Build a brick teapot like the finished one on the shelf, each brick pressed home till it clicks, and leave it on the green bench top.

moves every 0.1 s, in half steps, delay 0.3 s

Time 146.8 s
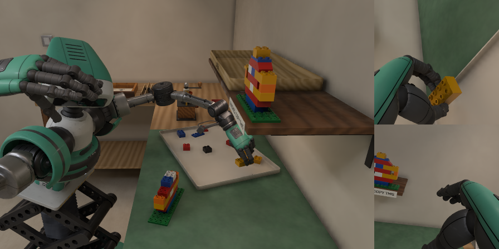C522 R448536368565570530576441472096t515488623i521606624m504606625r487607622l472604602e370597366 L552632489541589518461500592025t515474624i523434625m507434625r490459558l479460553e472592568

L398456421500462500500
L396458420499462502500r500499499
L394464419499460502500e485454403
L394466419498460499500e475454394
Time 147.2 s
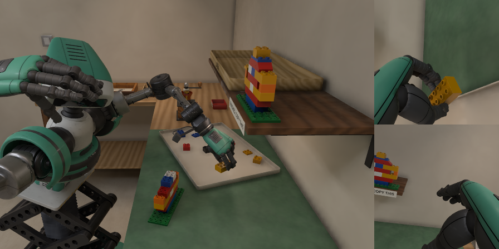C522 R448536368565570530576441472096t515488623i521606624m504606625r487607622l472604602e370597366 L530627473536589527438501578025t515474624i523434625m507434625r490458557l478458551e471582560

L394468419498460499500e469462385
L392474418500462500500
L394482419500462500500e464502380
L396494420500462500500e458516380
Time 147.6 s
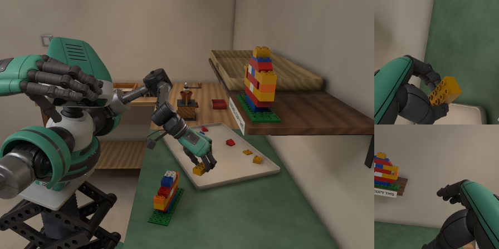C522 R448536368565570530576441472096t515488623i521606624m504606625r487607622l472604602e370597366 L509620456527590535419502558025t515474624i523434625m507434625r490458556l478458551e469573541

L409506430500466500500
L428510445500474500500
L451510467500484500500
L478504486
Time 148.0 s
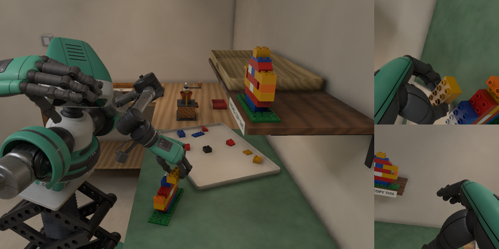C522 R448536368565570530576441472096t515488623i521606624m504606625r487607622l472604602e370597366 L488617440517590540406502535025t515474624i523434625m507434625r490458556l478458551e461572517

hold
hold
hold
L502508505498502504500
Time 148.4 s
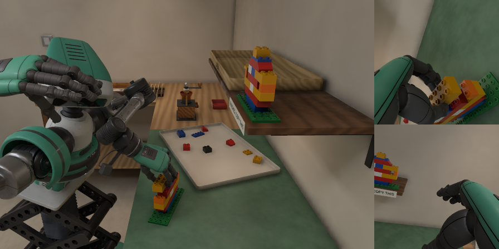C522 R448536368565570530576441472096t515488623i521606624m504606625r487607622l472604602e370597366 L479619433513590542403502525025t515474624i523434625m507434625r490458556l478458551e455574505

L502518510498504505500
L502526510
L501528507499500502500
L501522503
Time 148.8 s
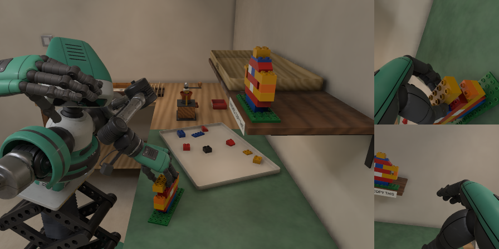C522 R448536368565570530576441472096t515488623i521606624m504606625r487607622l472604602e370597366 L479620434512590541403501526025t515474624i523434625m507434625r490458556l478458551e455574505

L500512500
L500506500
L499506502
L499512502
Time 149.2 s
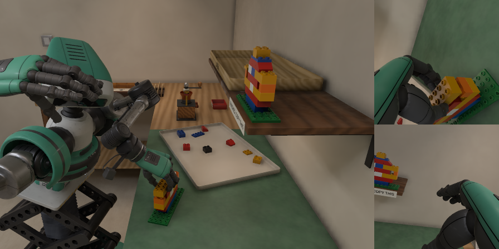C522 R448536368565570530576441472096t515488623i521606624m504606625r487607622l472604602e370597366 L480625435511591541404500527025t515474624i523434625m507434625r490458556l478458551e458576507

L499518502
L499526502
L499530502
L499526502
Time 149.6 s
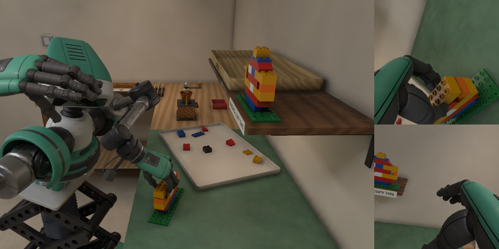C522 R448536368565570530576441472096t515488623i521606624m504606625r487607622l472604602e370597366 L480626435511591540404500527025t515474624i523434625m507434625r490458556l478458551e458577507

hold
L499522502501502503500
hold
hold
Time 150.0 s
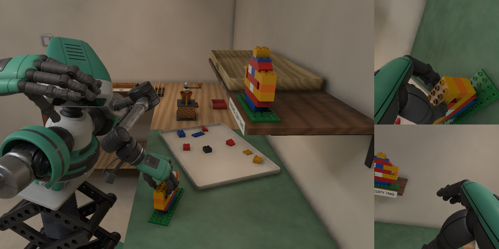C522 R447536368565570530576441472096t515488623i521606624m504606625r487607622l472604602e370597366 L480627435512591540403501526025t513474624i523434625m507434625r490458556l478458551e459577507

L499512502t502483495i500509497m499509497
L499504502t501500500i500501500m500501500
L499502502t500501500i500499500m500499500
L499496502t500501500i500498500m500499500
L499472502t500501500i500498500m500498500
L500448509t500502500i500497500m500498500
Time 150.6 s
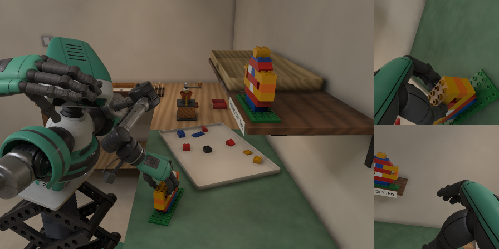C522 R448536368565570530576441472096t515488623i521606624m504606625r487607622l472604602e370597366 L480627435511591540404500527026t513475624i523434625m507434625r490458556l478458551e459578507

L508444541496496500500t501505500i500495500m500494500r500500503l500501503
L516456580492492503500t501504500r500501504
L523474614488490503500t501502500m499496500r500503504l501502506e538464619
L526488631487490505500m499499500r500501505e531464639
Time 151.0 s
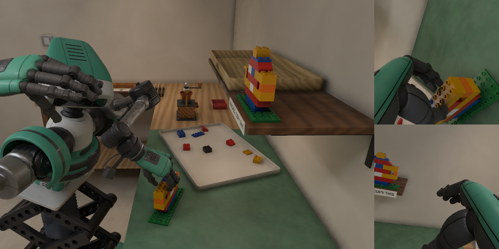C522 R448536368565570530576441472096t515488623i521606624m504606625r487607622l472604602e370597366 L480623435511591540404500527032t513478624i523431625m507431625r490458556l478458551e458576508

L525504639485488504500i501499500l500500503e527482648
L525518639487488505500r500500504l500500502e523506649
L526526637487488505500r500500502l500500502
L526532635488488503500r500500502
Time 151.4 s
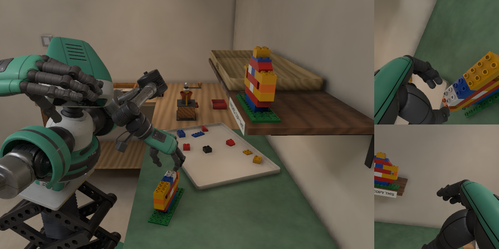C522 R448536368565570530576441472096t515488623i521606624m504606625r487607622l472604602e370597366 L483617455508594534402500522040t514481624i523427625m506426625r490460561l479461556e465569529

L526534635486488502500
L526534637486488502500r500500501e470548649
L524534636486488502500e451550647
L525532634486488502500e435558638
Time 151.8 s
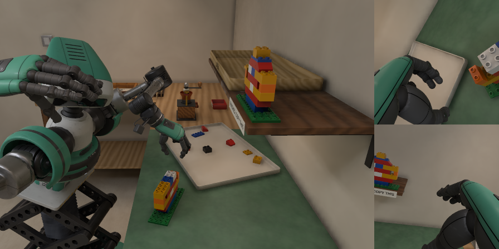C522 R448536368565570530576441472096t515488623i521606624m504606625r487607622l472604602e370597366 L488621482504597524401500514040t514481624i524426625m506426625r490460565l478461559e467573560

L525532634486490502500e421574631
L525532634487490500500e406580620
L524532632488488501500e395570601
L521530624488488501500
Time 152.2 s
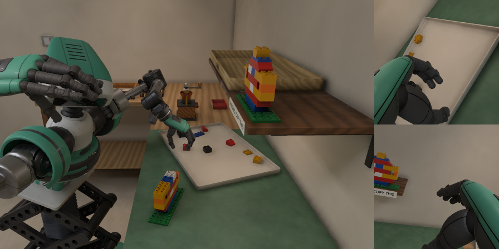C522 R448535368565570530576441472096t515488623i521606624m504606625r487607622l472604602e370597366 L492628509501599513400500506040t514481624i524426625m506426625r490460566l478461559e458584589

L517526602489490500500
L514522576492494499500
L508512541
L504504515500498500500
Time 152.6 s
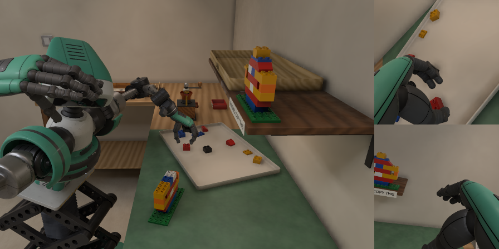C522 R448536368565570530576441472096t515488623i521606624m504606625r487607622l472604602e370597366 L497635535500600504400500498040t514481624i524426625m506426625r490460566l478461559e437598610

hold
L500500500
hold
L498512499t501496500i500505500m500504500
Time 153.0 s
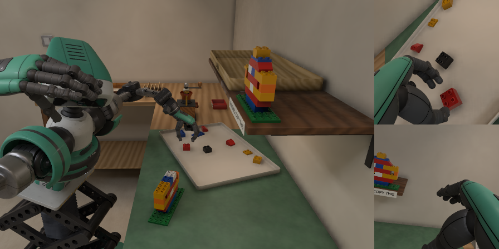C522 R448536368565570530576441472096t515488623i521606624m504606625r487607622l472604602e370597366 L498638545500600500400500496040t514481624i524426625m506426625r490460566l478461559e427604615

L499536497
L499548497t501496500i500505500m500504500
L498542499t500497500i500505500m500504500
L500526500t500497500i500505500m500504500
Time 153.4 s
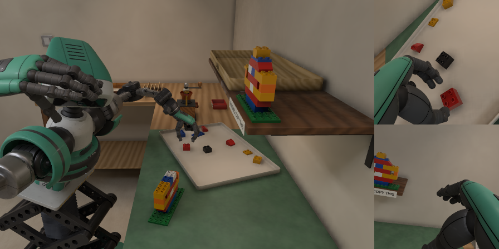C522 R448536368565570530576441472096t515488623i521606624m504606625r487607622l472604602e370597366 L498639545500600500400500495038t514480624i524427625m506427625r490460566l478461559e427604615

Lt500500501i499500500m500504500
Li499501500m501500500
Lt501488497i499506498m500504498r500500499l501500499
L498484499t502475492i499512496m499510496r500500497l501500497
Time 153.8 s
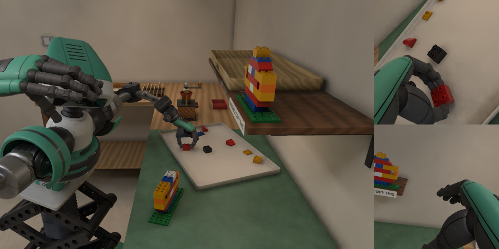C522 R448536368565570530576441472096t515488623i521606624m504606625r487607622l472604602e370597366 L498647545500600500400500495029t515477624i524433625m506432625r490460566l478461559e427605615

L500458500t503468488i498516495m499514494
L501438478500502500500t503471489r500500497
L503436440500506500500t503471489i498517495m499515494r500500497l500500498
L502444400500510500500t503471490l500500498e590450453
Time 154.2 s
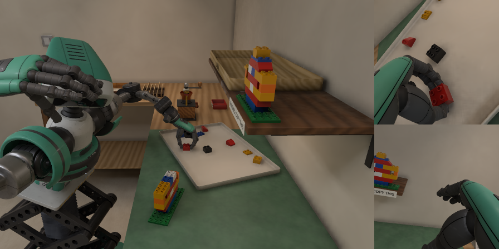C522 R448536368565570530576441472096t515488623i521606624m504606625r487607622l472604602e370597366 L498646545500600500400500495027t515475624i524434625m506433625r490460565l479461558e427605615

L501456373500512500500r500500497l500499498e600440434
L496462364498512499500e599438418
L489468361498512499500t503470489m500514495r500499497l500499498e592442408
L485466364498512499500e582448397
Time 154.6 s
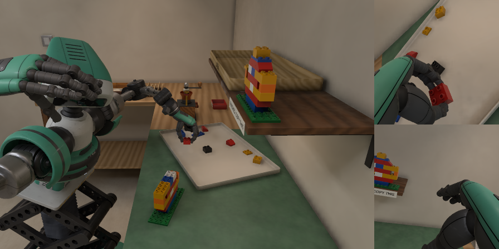C522 R448536368565570530576441472096t515488623i521606624m504606625r487607622l472604602e370597366 L499634535500600500400500499026t515474624i523434625m506433625r490460561l479460555e437599610

L481462362498512499500e570448395
L474464363498512499500r499499498l500499498e558452386
L470464363498514499500e546456385
L468464367498514499500e534462381
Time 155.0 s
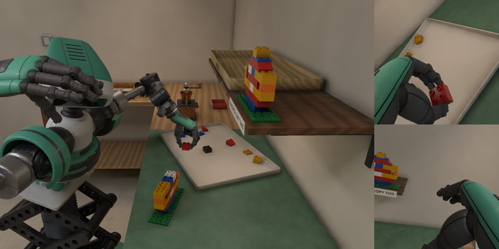C522 R448536368565570530576441472096t515488623i521606624m504606625r487607622l472604602e370597366 L498628510500600500400500506026t515474624i524434625m506434625r490459558l479459553e457587592

L466466368498512499500e523466381
L463474369498512499500e515474379
L458488371498512499500e506480380
L461504388498510499500e500490394
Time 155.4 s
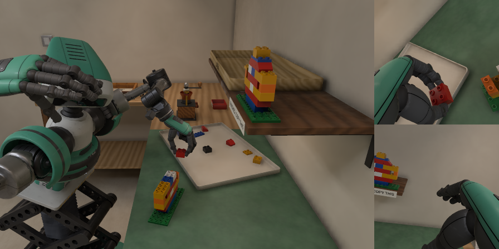C522 R448536368565570530576441472096t515488623i521606624m504606625r487607622l472604602e370597366 L493620479500600500401500516026t515474624i524434625m506433625r490458556l478458551e467578569

L468510411498508499500
L479512444
L490504474
hold
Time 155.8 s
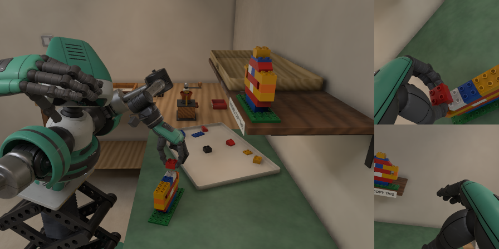C522 R448536368565570530576441472096t515488623i521606624m504606625r487607622l472604602e370597366 L486617456500600500403500523026t515474624i524434625m506433625r490458556l478458551e469573545

L499500502498500499500
L501500503
hold
L501506503
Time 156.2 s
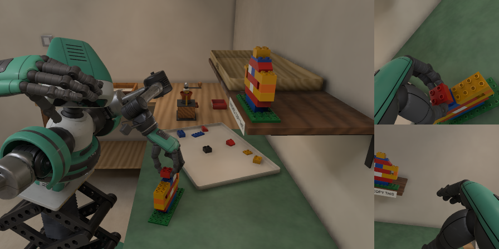C522 R448536368565570530576441472096t515488623i521606624m504606625r487607622l472604602e370597366 L483618446501600499403501525026t515474624i524434625m506433625r490458556l478458551e469573537

L498512504501500498500
L498514504
L499510502
L499508502
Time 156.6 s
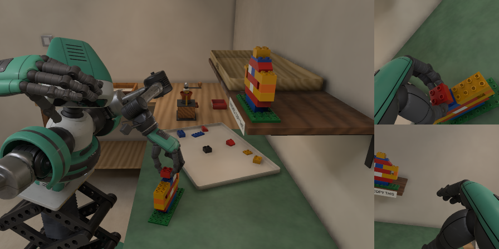C522 R448536368565570530576441472096t515488623i521606624m504606625r487607622l472604602e370597366 L483619446501600499403501525026t515474624i524434625m506433625r490458556l478458551e469574538

L500506500
L500510500
L500516500
L499522502
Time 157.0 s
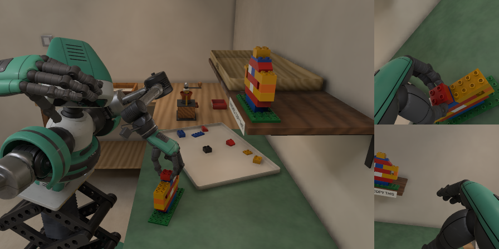C522 R448536368565570530576441472096t515488623i521606624m504606625r487607622l472604602e370597366 L482621446502600499403502525026t515474624i524434625m506433625r490458556l478458551e469575538

L500526500
L500526500
hold
hold
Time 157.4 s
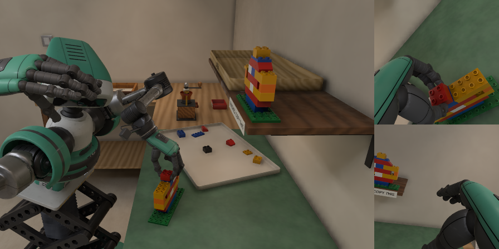C522 R447535368565570530576441472096t515488623i521606624m504606625r487607622l472604602e370597366 L482622446503600498403503525025t515474624i524434625m506434625r490458556l478458551e469575538

L500514500
L500504500
L500498500
L500492500
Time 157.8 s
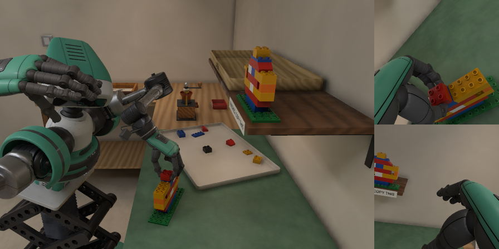C522 R447536368565570530576441472096t515488623i521606624m504606625r487607622l472604602e370597366 L482622446503600498403503525025t514474624i524434625m506434624r490458556l478458551e470575538

L499492502
hold
hold
L500498500
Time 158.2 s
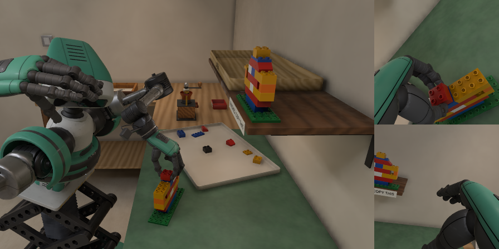C522 R448536368565570530576441472096t515488623i521606624m504606625r487607622l472604602e370597366 L483621446502600499403502525026t515474624i524434625m506434625r490458556l478458551e469575538

Le496492498
hold
hold
hold
L501504498498498499500
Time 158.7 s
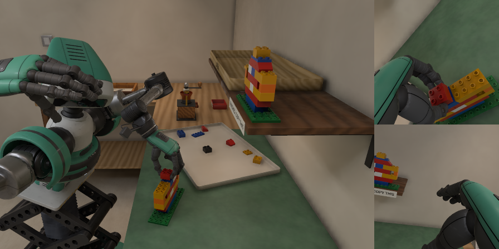C522 R448536368565570530576441472096t515488623i521606624m504606625r487607622l472604602e370597366 L483621446502600499403502525026t515474624i524434625m506434625r490458556l478458551e469574538

L501508498499498497500
L501508498
L502506501
hold
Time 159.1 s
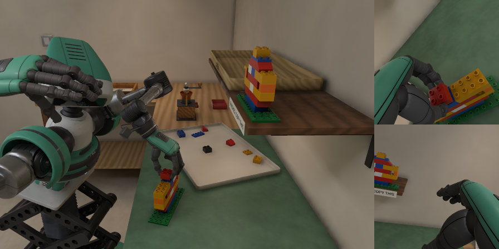C522 R448536368565570530576441472096t515488623i521606624m504606625r487607622l472604602e370597366 L483621446502600499403502525026t515474624i524434625m506434625r490458556l478458551e469574538

L505504504
L503504503
L501506503
L500512500
